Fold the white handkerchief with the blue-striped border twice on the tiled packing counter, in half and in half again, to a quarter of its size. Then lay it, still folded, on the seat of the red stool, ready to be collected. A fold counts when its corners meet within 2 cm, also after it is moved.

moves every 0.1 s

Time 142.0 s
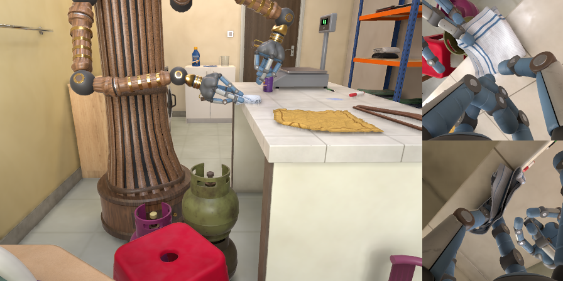C518 R528552577595531501531405500000t500490682i615500677m500508683r384500677e358537568 L553536581466594494497505600012t500525675i474500611m500493677r516500642e482431567

R488489499 L513475500
R487489500 L513473500e511487504
R490490500 L510477500
R490491498 L510479499
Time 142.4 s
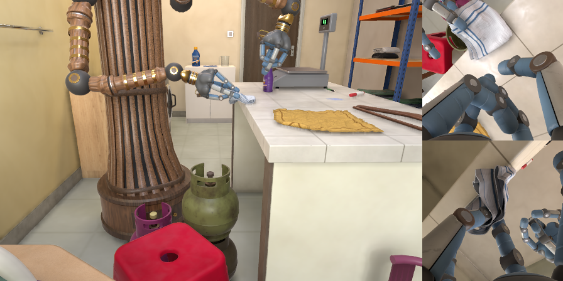C518 R524548577595531501531405500000t500490682i615500677m500508683r384500677e354536567 L558526581466594494497506600012t500525675i474500611m500493677r516500642e485425568

R483492492501502501500 L512472497
R475491486502505502500 L513463495e509484505
R470491482502506503500 L513460495e509481506
R467491478502508505500 L513460494e510484506
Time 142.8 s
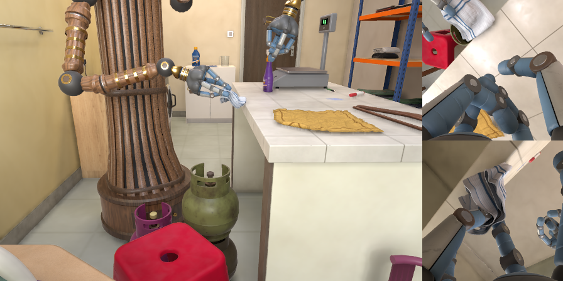C518 R515545571594534496534406496000t500489682i615500677m500508683r384500677e346537568 L565512579466594494497505600012t500525675i474500611m500493677r516500642e488418571

R466493475503509506500 L513463494e509486506
R467495474503509506500 L511466494e509486506
R468496471503510506500 L508469495
R470498467503510506500 L506472497
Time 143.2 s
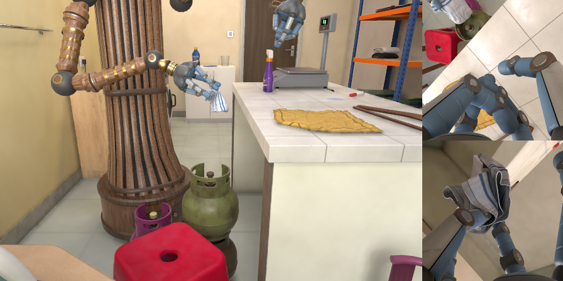C518 R499543557589543483541410485000t500490682i615500677m500508683r384500677e336538571 L570495576466594494497505600012t500525675i474500611m500493677r516500642e491411573

R474499461503510506500 L504475498
R478500455503510506500 L504477497
R484501452503509505500e500492484 L503479498e505491505
R488501451502509505500e503490481 L503481498
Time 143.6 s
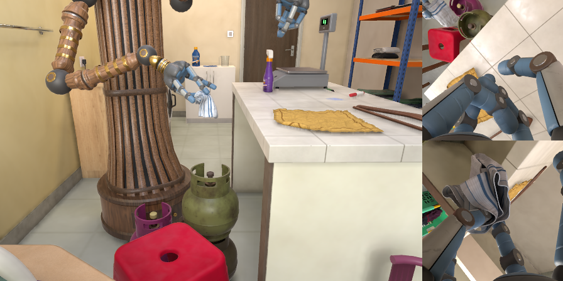C518 R491543539582551475545414476000t500490682i615500677m500508683r384500677e333535567 L572487575466594494497505600012t500525675i474500611m500493677r516500642e493407575

R491501451502508505500 L502483499
R493502450502508505500 L501485499
R495502450502508504500 L501487499
R496502451502507504500e510485476 L501488500
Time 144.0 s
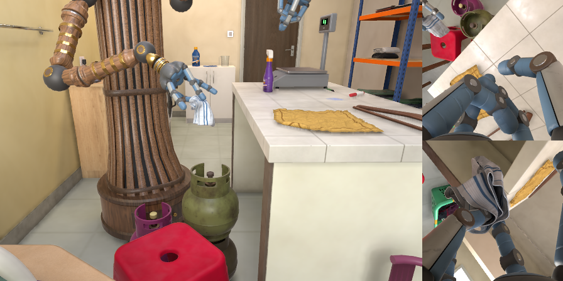C518 R488545513574558466548419467000t500490682i615500677m500508683r384500677e336530558 L574479573466594494497505600012t500525675i474500611m500493677r516500642e493404576

R496502450502507504500e510482474 L500490501
R495502450502507504500e511482476 L500491500
R494503451502508504500e512482478 L500493500
R493503451502508504500e512482478 L500495501
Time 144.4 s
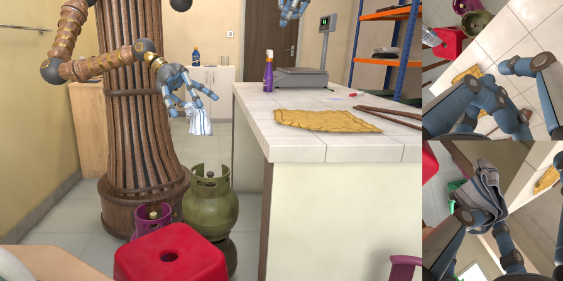C518 R486547490566564461549424458000t500490682i615500677m500508683r384500677e340523548 L574476573466594494497505600012t500525675i474500611m500493677r516500642e494402577

R492504451502508504500e512481479 L499497501
R490505451502508504500e512481480 L499498501
R489505452502508505500e513481482
R488507452502508505500e515481483
